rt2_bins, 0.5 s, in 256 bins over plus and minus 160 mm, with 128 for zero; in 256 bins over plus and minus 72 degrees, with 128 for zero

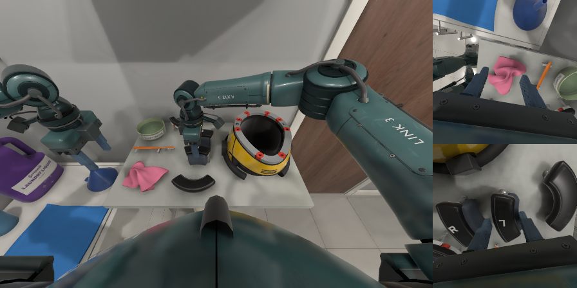R 461 71 80, 0 -1 -100, -100 3 0, 52. L 368 340 149, 0 0 -100, 100 0 0, 60. Base. Head 0 47. Camera 109 0 478, 68 0 -73, 0 -100 0

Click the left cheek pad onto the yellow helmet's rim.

0 128 128 128 128 127 128 183 128 128 128 128 128 128 115 128 128 128 128 128
